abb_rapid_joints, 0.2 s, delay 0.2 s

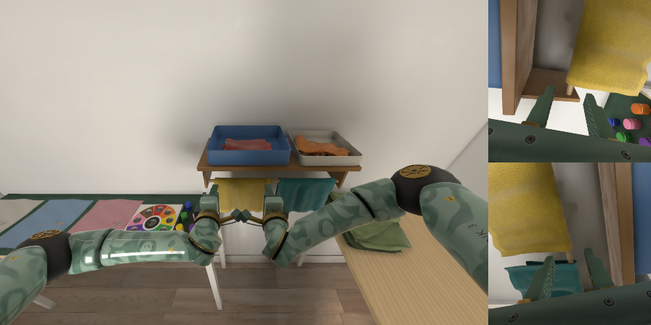R joints 90 19 -126 113 31 -112 70, 534 -81 1073, 98 1 -19, 19 -1 98, 42. L joints 62 31 -93 113 10 -101 36, 537 101 1070, 98 2 -20, -20 1 -98, 42. Torso joints 428. Base. Head 0 34. Camera 127 0 1484, 83 0 -56, 0 -100 0
T_ROB_R: MoveAbsJ [90.3,19.3,-126.0,112.5,31.5,-111.9,70.4], vmax, fine, tool0;
T_ROB_R: g_MoveTo 42.1;
T_ROB_L: MoveAbsJ [61.7,31.3,-92.7,113.1,9.6,-101.4,35.8], vmax, fine, tool0;
T_ROB_L: g_MoveTo 41.9;
Set_torso [428.5];
Set_base [0.0,0.0,0.0];
Set_head [0.0,34.4];

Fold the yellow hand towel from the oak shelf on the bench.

T_ROB_R: MoveAbsJ [83.6,16.8,-127.3,100.1,19.2,-108.8,71.9], vmax, fine, tool0;
T_ROB_L: MoveAbsJ [61.5,27.9,-98.4,100.5,-3.6,-95.2,43.6], vmax, fine, tool0;
Set_torso [430.3];
Set_base [-0.1,0.0,0.0];
